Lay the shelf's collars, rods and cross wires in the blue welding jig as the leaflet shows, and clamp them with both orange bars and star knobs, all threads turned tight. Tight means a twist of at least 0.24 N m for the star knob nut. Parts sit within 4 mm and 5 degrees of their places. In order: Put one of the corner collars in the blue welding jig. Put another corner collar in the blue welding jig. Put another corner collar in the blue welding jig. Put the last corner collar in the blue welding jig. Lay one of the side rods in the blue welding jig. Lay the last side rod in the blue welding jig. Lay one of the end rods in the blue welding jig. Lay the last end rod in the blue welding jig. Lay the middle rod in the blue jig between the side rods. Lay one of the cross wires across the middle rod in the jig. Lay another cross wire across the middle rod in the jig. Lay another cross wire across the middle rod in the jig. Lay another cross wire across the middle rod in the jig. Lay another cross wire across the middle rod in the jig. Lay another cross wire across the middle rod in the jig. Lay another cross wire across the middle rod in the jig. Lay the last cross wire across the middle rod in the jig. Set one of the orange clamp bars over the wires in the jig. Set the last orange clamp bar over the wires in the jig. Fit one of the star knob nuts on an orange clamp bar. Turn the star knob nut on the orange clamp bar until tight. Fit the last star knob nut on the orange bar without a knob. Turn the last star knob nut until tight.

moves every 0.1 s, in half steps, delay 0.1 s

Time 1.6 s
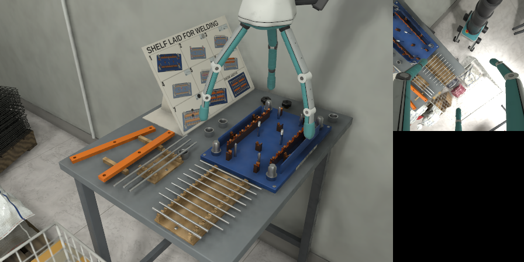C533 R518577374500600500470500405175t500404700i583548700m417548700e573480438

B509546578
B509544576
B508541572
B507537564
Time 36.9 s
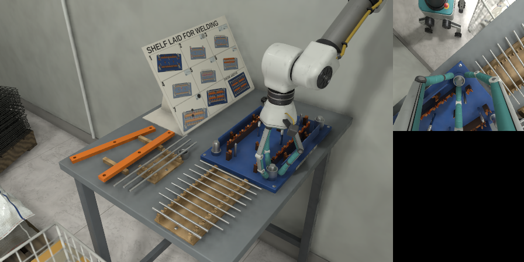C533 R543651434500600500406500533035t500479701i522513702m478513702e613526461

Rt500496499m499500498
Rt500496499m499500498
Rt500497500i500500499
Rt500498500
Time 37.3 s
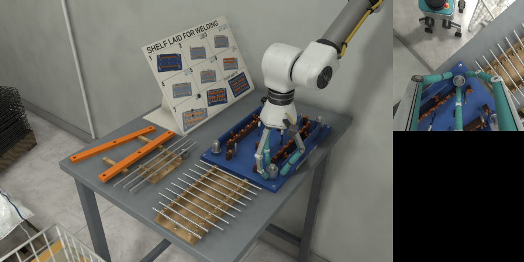C533 R543651434500600500406500533041t500473700i523513701m477514700e613526461

Ri500500499
Ri500500499
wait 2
R499480498500506500500t500496500i504503500m496502500
R494460502501514502500t500490500i509505500m491505500e522492496
R475444515503532505500t500485500i513508500m487507500
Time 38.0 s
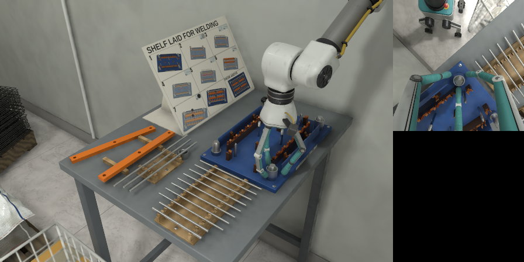C533 R542649434500600500407500536050t500468700i527516700m473516700e615525461

R455444526504552507500t500486500i512507500m488507500
R433456542506574509500
R416470551509590510500
R411484554513600511500
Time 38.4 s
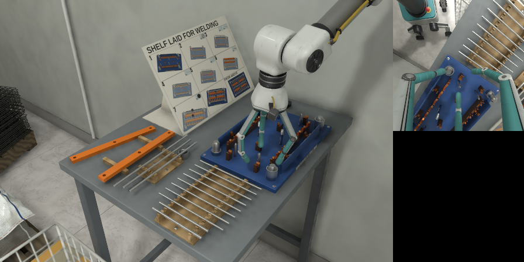C533 R532641441496600504427494568077t500455700i538522700m461522700e614527461

R412492550515606511500
R413494548517606508500
R415496547518606506500
R413498548519606503500
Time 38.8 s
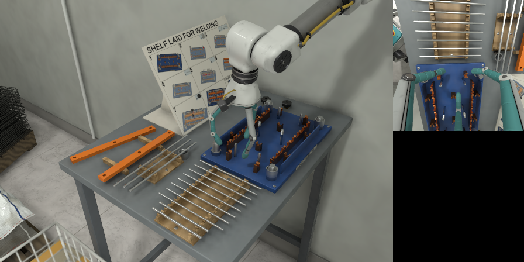C533 R517640451498599515481485597077t500455700i539522700m461522700e602536463

R413498548521606501500
R410500550520606497500
R406502553519606495500e370578468
R403512556517600494500
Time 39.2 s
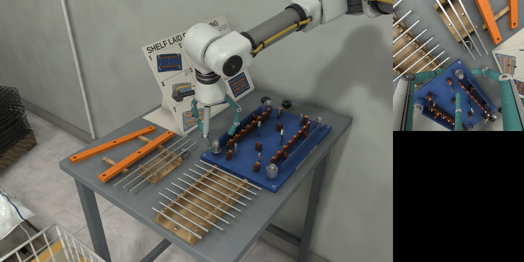C533 R502640461512597523541474587077t500455700i539522700m461522700e582550460

R408522553514590492500
R432536541511570493500
R459542525509548496500
R483530513506526498500
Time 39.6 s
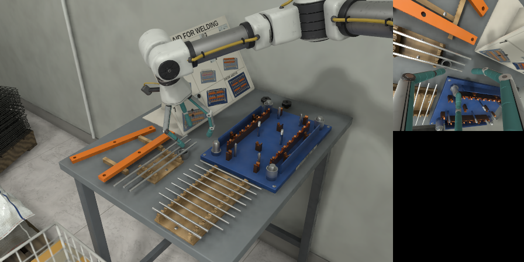C533 R490646468527594520574466559077t500455700i539522700m461522700e562560452

hold
hold
hold
hold
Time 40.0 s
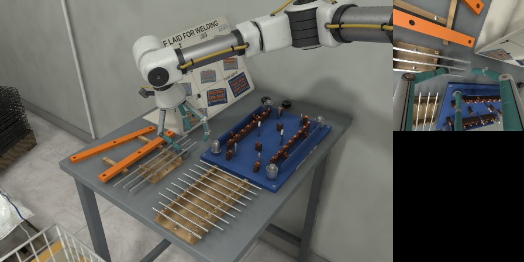C533 R489648469528594520576466555077t500455700i539522700m461522700e560561450

hold
hold
hold
R504496499
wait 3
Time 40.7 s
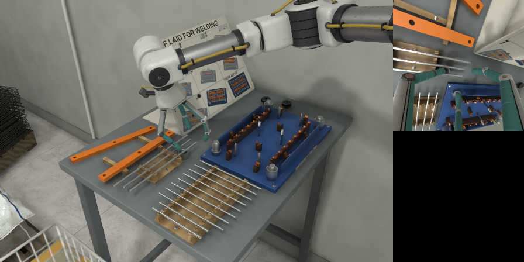C533 R489648469528594520576466555077t500455700i539522700m461522700e560561450

R508506498
R513516501
R515522502
R514520505
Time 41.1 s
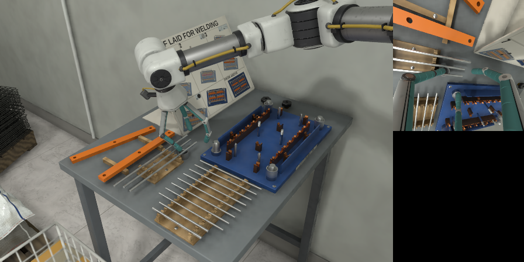C533 R491650470528594520576466555077t500455700i539522700m461522700e561562451

R511514503
R509512504
R510508508
R512504513
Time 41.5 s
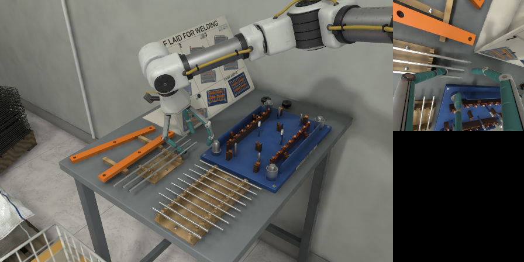C533 R492653471528594520576466555077t500455700i539522700m461522700e562562451

R515498517
R517496518
R520496520
R520496520
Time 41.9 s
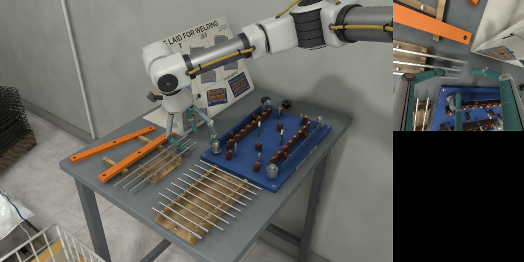C533 R494653474528594520576466555078t500454700i539522700m461522700e564562452

R520496520
R520496520
R522496519
R522496519
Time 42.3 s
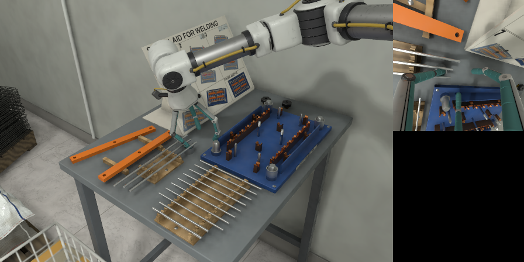C533 R497653478528594520576466555078t500454700i539522700m461522700e567561453

R520496520
R520496520
R520496520
R520496520
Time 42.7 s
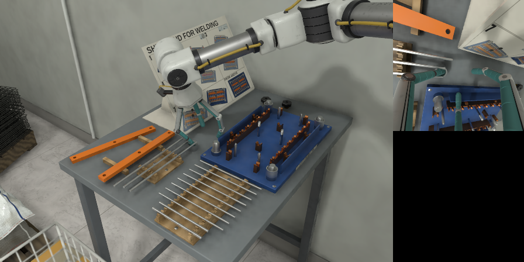C533 R501653482528594520576466555078t500454700i539522700m461522700e569560455

R520496520
R520498520
R520498520
R522498519
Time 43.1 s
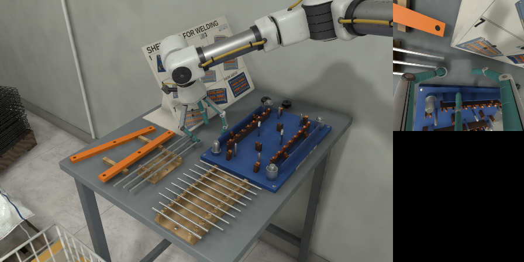C533 R504653486528594520576466555078t500454700i539522700m461522700e571559456

R520496520
R519496518
R513496511
hold
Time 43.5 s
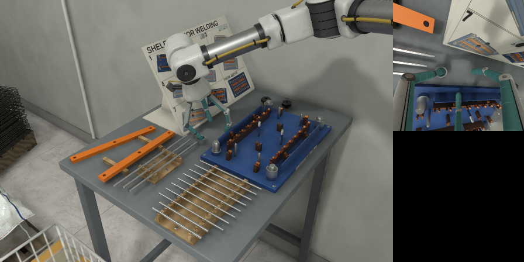C533 R506653489528594520576466555077t500454700i539522700m461522700e574557457

hold
hold
R498476494t500503500i498498500m503499500
R491458490t500509500i493496500m508496500
R476446479t500512500i489494500m511494500
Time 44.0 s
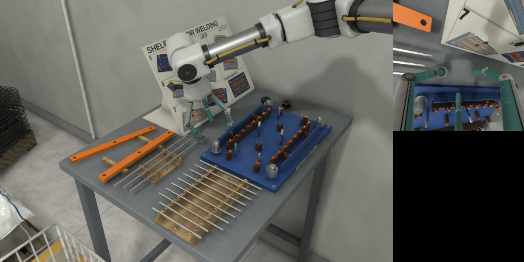C533 R506652489528594520576466555075t500456700i538522700m462522700e574557457

R465452470500496500500t500513500i489494500m511493500
R465472468499480502500t500502499i498499499m502498499
R474488472497460503500t500507498i492495498m508495498
R489502480495432505500t500504500i498498500m503498500
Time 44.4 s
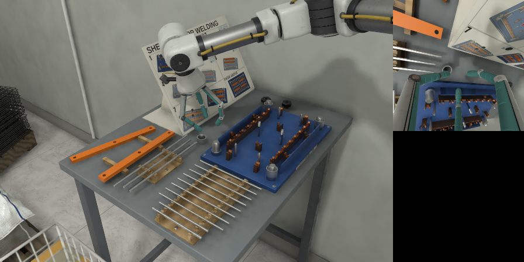C533 R500645485526594521573467559052t500467699i528516699m472516700e572556456

R501504487493412506500i497498500m503498500
R504504493491400506500t500501500i498499500m502499500
R507502496489396505500t500507498i489494498m510494498
R505502497486394504500t500501500i499500500m500500501
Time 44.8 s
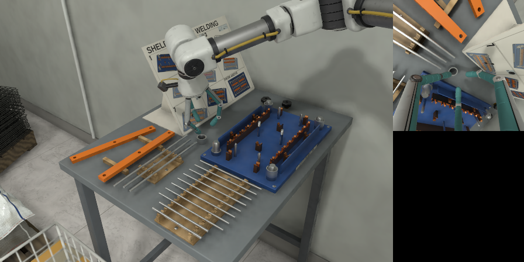C533 R499647483511596527535471589040t500473699i523513699m477513699e582552460

R506502498486394502500t500499501m497502501
R506502498487394499500t500496501
R504502501487394497500i502501501
R504502501488394495500
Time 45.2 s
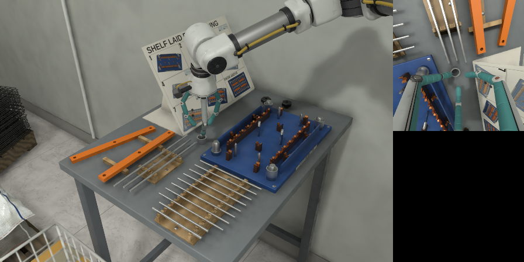C533 R498648483495598521476479595041t500473699i523513699m477513700e590546462

R502502501490394494500
R502500501492394492500
R500500500491394490500
R500502500493394489500
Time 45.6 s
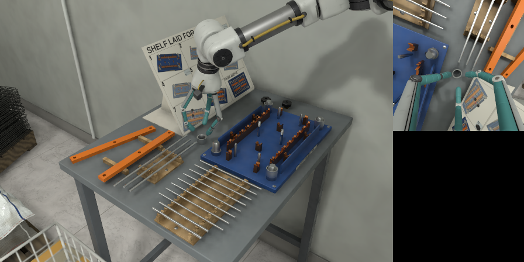C533 R498649483489599510424486563041t500473699i523513700m476514700e592544462

R500504500495394489500
R500504500497392488500
R500504500501392487500
R499506496503394487500e461520494
